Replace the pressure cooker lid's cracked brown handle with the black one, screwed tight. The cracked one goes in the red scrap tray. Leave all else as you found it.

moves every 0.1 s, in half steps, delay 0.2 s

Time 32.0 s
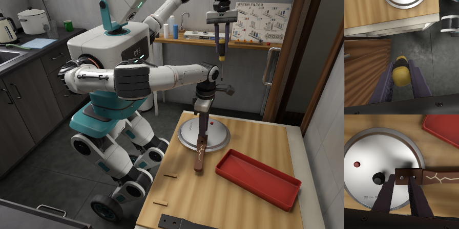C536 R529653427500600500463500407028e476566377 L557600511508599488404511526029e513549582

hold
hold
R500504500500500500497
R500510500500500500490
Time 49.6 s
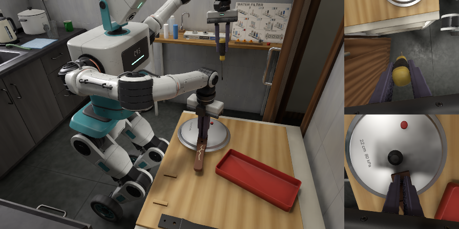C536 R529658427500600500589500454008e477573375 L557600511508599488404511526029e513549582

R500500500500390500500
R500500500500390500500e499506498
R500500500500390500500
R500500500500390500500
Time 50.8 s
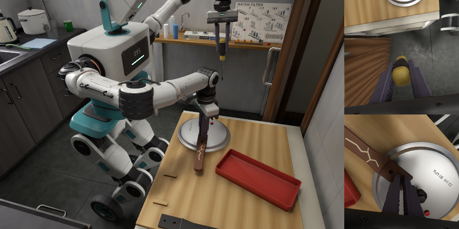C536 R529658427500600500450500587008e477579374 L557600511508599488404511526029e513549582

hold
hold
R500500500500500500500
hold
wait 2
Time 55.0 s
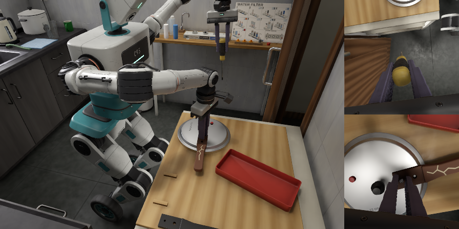C536 R529658427500600500426500433015e477568377 L557600511508599488404511526029e513549582

R500500500500610500500e501480510
R500500500500610500500
R500500500500600500500
R500500500500560500500
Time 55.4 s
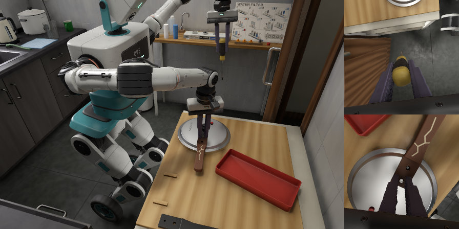C536 R528658427500600500400500509015e477564379 L557600511508599488404511526029e513549582

hold
R500500500
R500500500500500500485
hold
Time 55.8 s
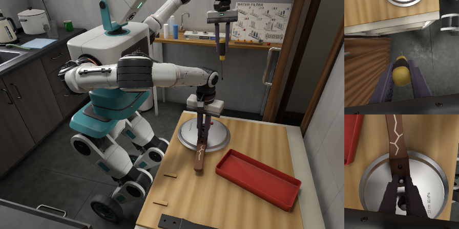C536 R529658427500600500410500544015e477563379 L557600511508599488404511526029e513549582

hold
hold
hold
hold
R500500500500488500500
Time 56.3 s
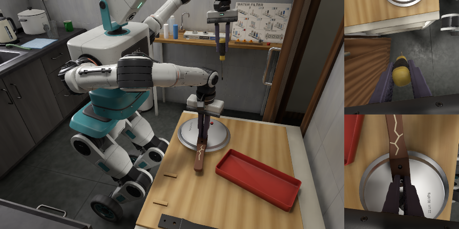C536 R529658427500600500410500544008e477563379 L557600511508599488404511526029e513549582

R500500500500448500500
R500500500500410500500
R500500500500394500500
R500500500500390500500
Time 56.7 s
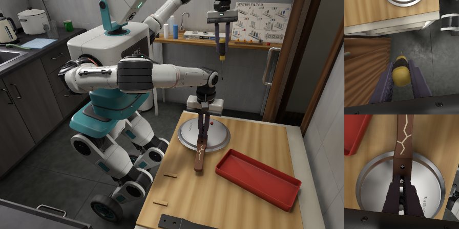C536 R529658427500600500400500510008e477565378 L557600511508599488404511526029e513549582

R500500500501390502500
R500500500501390502500e501510498
R500500500500390500500
R500500500500390500500
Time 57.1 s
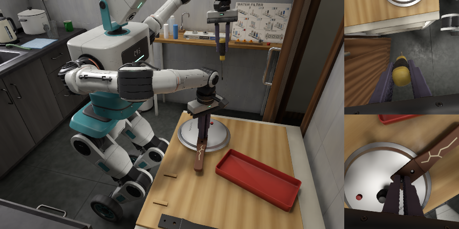C536 R529658427499600500425500434008e477568377 L557600511508599488404511526029e513549582

R500500500500390500500
R500500500502390499500
R500500500502390499500
R500500500500390500500e502508499
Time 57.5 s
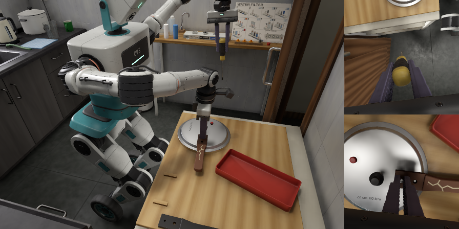C536 R529658427500600500498500400008e477571376 L557600511508599488404511526029e513549582

R500500500500390500500
R500500500500390500500
R500500500500390500500
R501500502500390500500
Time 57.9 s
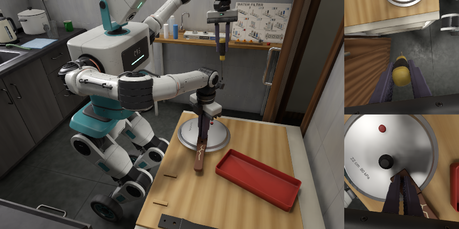C536 R529658427500600500572500431008e477574375 L557600511508599488404511526029e513549582

R500500500500390500500e502506501
R500500500500390500500
R500500500500390500500
R500500500501390502500
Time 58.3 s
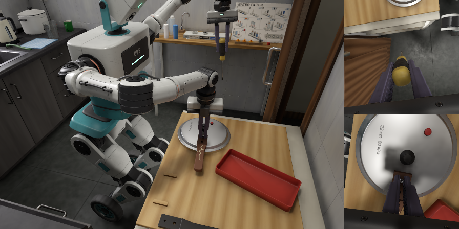C536 R529658427500600500600500496008e477575374 L557600511508599488404511526029e513549582

R500500500501390502500
R500500500500390500500e499506498
R500500500500390500500
R500500500500390500500
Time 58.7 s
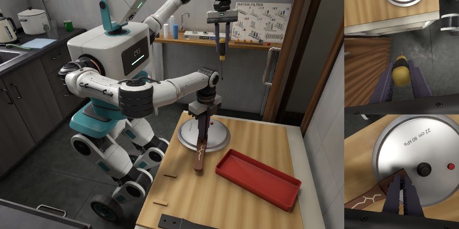C536 R529658427500600500563500578008e477578374 L557600511508599488404511526029e513549582

R500498500500390500500
R498498501500390500500e500500500
R498496501500390500500
R500496500500400500500
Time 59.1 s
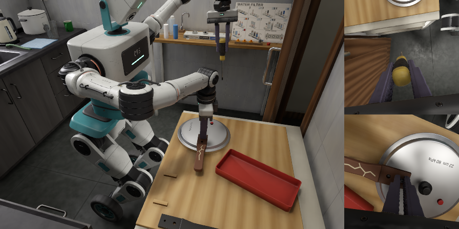C536 R529658427500600500485500599008e477579373 L557600511508599488404511526029e513549582

R500496500500440500500
R500496500500480500500
hold
hold
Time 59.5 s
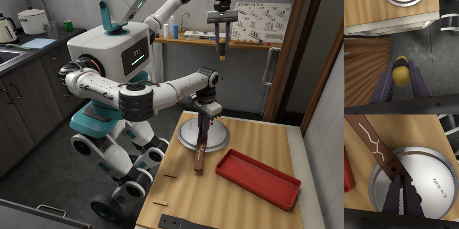C536 R528658427500600500441500581008e477580373 L557600511508599488404511526029e513549582

R500500500500500500500
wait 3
R500500500500500500510
R500500500500500500507
hold
hold
R500500500500506500500
R500498500500542500500
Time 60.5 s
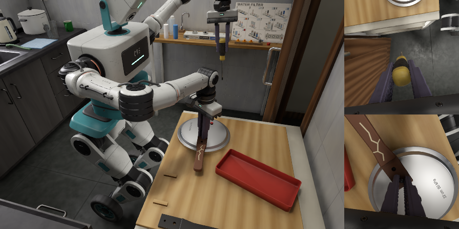C536 R528658427500600500441500581014e477580373 L557600511508599488404511526029e513549582

R500496500500584500500
R500498500500604500500
R500500500500610500500
R500500500500610500500e501492502
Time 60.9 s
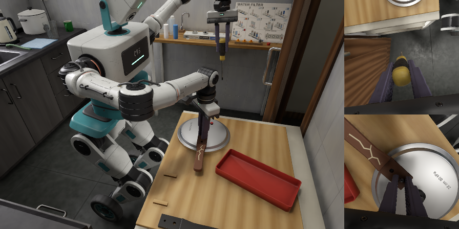C536 R529657427500600500479500598015e477579373 L557600511508599488404511526029e513549582

R500500500500610500500
R500500500500610500500
R500500500500610500500e501488504
R500500500500610500500
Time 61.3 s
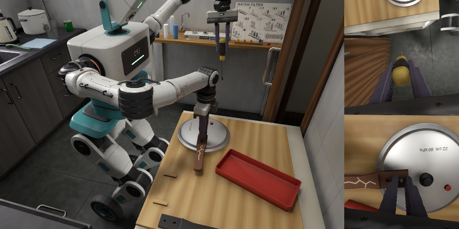C536 R529657427500600500558500581015e477578374 L557600511508599488404511526029e513549582

R500500500500610500500
R500502500500610500500
R500500500500610500500
R500500500500610500500
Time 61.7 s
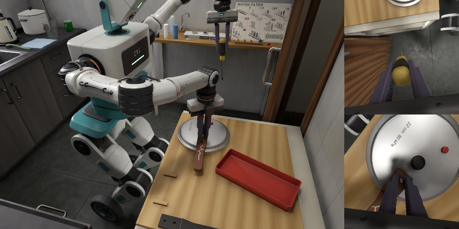C536 R529657427500600500597500523015e477576374 L557600511508599488404511526029e513549582

R500500500500610500500e499484502
R500500500499610498500
R500500500499610498500
R498500501500610500500
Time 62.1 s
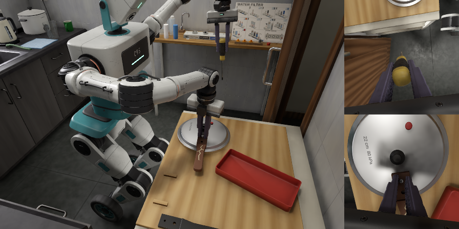C536 R529657427500600500576500435015e477573375 L557600511508599488404511526029e513549582

R500500500500610500500
R500500500500610500500
R500502500500610500500
R500500500500610500500e499484504
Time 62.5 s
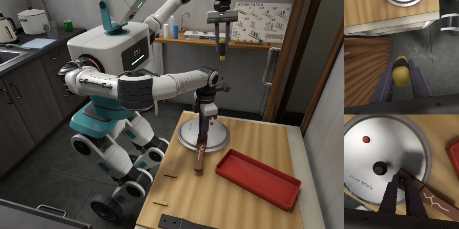C536 R529657427500600500504500400015e477572375 L557600511508599488404511526029e513549582

R500500500500610500500
R500500500500610500500
R500500500500610500500
R500500500500610500500e500480508
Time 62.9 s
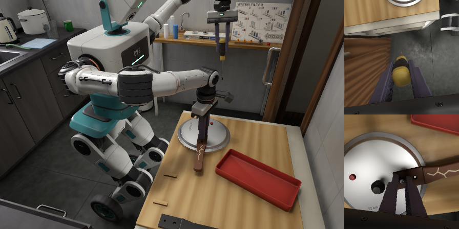C536 R528658427500600500429500429015e477569376 L557600511508599488404511526029e513549582

R498500501500610500500
R500500500500610500500
R500500500500606500500
R500500500500570500500
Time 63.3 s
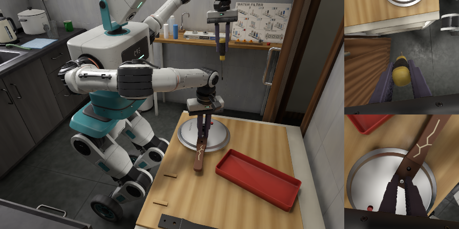C536 R529658427500600500400500504015e477565378 L557600511508599488404511526029e513549582

R500500500500526500500
hold
R500500500500500500485
hold
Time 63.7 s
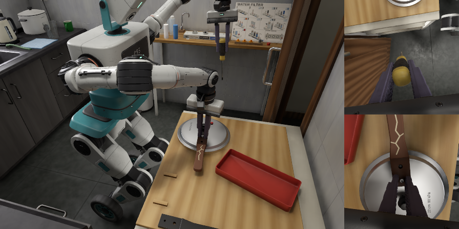C536 R529658427500600500410500544015e477564379 L557600511508599488404511526029e513549582

hold
hold
hold
hold
R500500500500494500500
